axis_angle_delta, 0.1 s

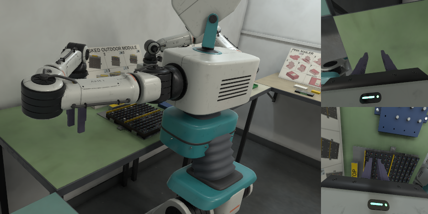R 450 -82 67, 1 0 -100, -99 -13 -1, 18. L 300 360 90, 0 0 -100, 99 14 0, 50. Base. Camera -501 755 551, 66 -65 -38, -66 -74 13

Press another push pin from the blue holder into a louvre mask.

right position: -1.0 -5.1 -0.1; rotation: -0.62 0.76 0.19 0.5
left position: 0.0 0.0 0.0
base: 0.0 0.0 0.0
